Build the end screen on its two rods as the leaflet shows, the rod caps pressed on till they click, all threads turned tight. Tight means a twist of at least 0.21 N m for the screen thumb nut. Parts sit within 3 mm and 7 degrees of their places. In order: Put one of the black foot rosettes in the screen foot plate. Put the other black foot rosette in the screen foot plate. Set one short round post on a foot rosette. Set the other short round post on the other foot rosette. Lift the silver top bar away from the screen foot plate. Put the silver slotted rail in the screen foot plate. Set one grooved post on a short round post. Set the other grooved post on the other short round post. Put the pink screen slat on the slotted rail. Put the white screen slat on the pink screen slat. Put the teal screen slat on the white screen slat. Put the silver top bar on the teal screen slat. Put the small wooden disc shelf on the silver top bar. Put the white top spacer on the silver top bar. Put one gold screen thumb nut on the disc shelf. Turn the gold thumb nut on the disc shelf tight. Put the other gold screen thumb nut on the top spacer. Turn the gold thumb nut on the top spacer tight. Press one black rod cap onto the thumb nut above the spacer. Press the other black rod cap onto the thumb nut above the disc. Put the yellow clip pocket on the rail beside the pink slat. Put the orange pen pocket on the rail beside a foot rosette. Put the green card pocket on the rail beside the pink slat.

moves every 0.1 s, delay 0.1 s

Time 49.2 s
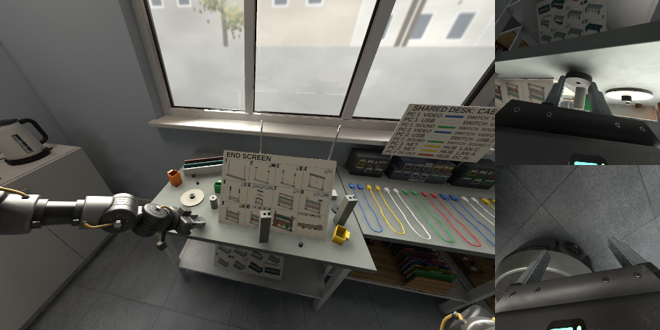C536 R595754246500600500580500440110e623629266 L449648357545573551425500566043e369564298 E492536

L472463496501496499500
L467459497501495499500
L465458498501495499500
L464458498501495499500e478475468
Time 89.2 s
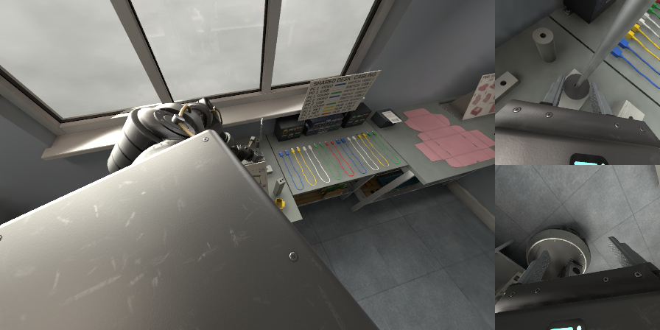C557 R555747152500600500482500402110e585622136 L516714407550571550570500429046e457606369 E555557

L500505500
hold
hold
L499501500500500500511
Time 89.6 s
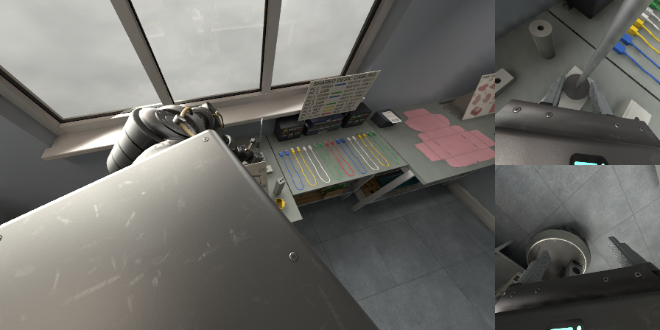C557 R555747152500600500482500402110e585622136 L516716407550571550570500429046e458608367 E555557

hold
hold
hold
L498498499
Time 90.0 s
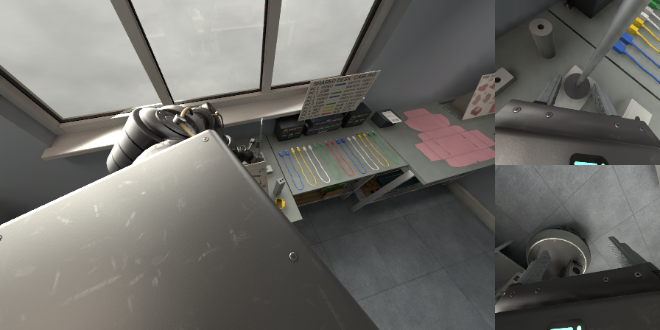C557 R555747152500600500482500402110e586622136 L516716407550571550570500429057e458608367 E555557

L495493496
L490487492
L483480488
L472476493
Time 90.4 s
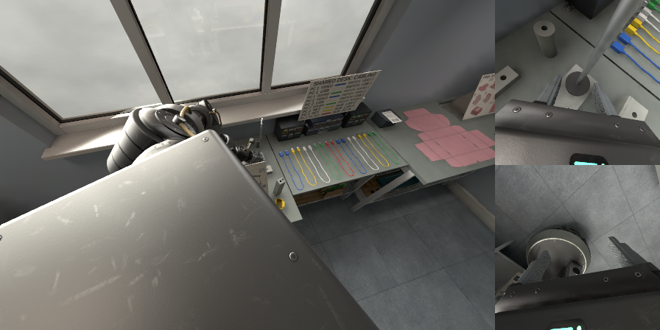C557 R555747152500600500482499402110e585622136 L514714405550571550570500429057e455605369 E555557

L462477503
L466477517
L482476530e487476509
L501479536
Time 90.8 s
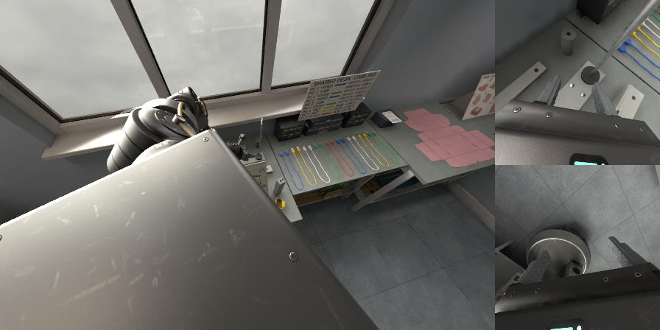C557 R555747152500600500482500402110e586622136 L500702408550571550570500429057e442592374 E555557

L515487534
L518494527
L515500517
L508503509
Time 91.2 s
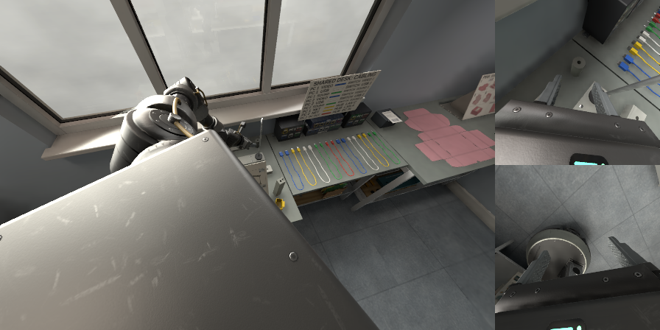C557 R555747152500600500482499402110e585622136 L504697420550571550570500429057e445590375 E555557

hold
hold
hold
L503504503500500500494
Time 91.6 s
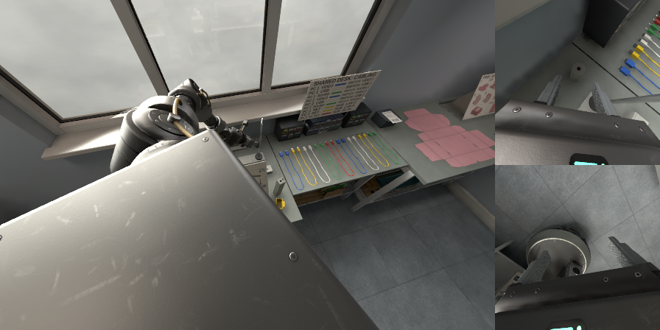C557 R555747152500600500482500402110e586622136 L506698422550571550570500429057e447592375 E555557

L506509506
L510516510
L513520514
L515521516
